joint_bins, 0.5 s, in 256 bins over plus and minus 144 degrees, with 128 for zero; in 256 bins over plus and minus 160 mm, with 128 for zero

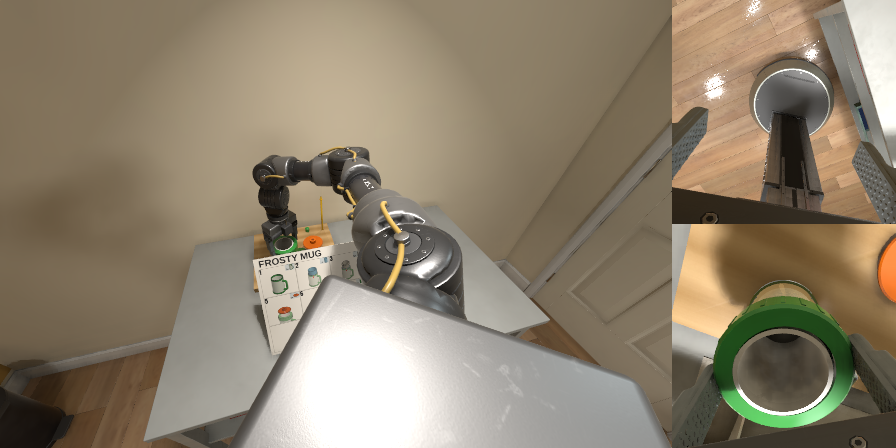R joints 71 63 -81 75 -80 -7 117, 488 -560 156, 1 -1 -100, -29 -96 1, 92. L joints 137 24 -90 124 -79 46 -165, 361 139 536, 0 0 -100, 0 -100 0, 110. Torso joints 857. Base. Head -67 40. Camera 81 -76 763, 30 -70 -64, -92 -39 0

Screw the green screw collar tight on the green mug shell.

128 128 129 127 128 128 133 176 128 128 128 128 128 128 128 255 128 128 128 128 128 128
